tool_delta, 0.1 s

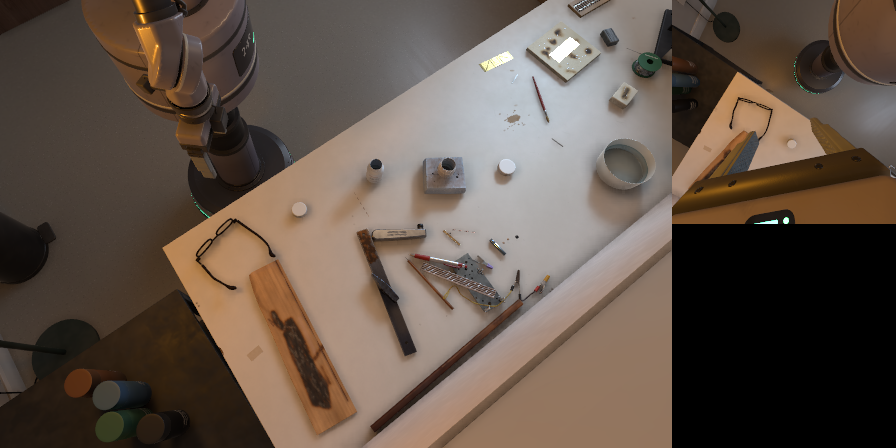R -240 801 443, -3 100 0, 12 0 99, 89. Camera 1873, 0 94 34, 100 0 0

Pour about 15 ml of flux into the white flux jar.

R463520512500505492477
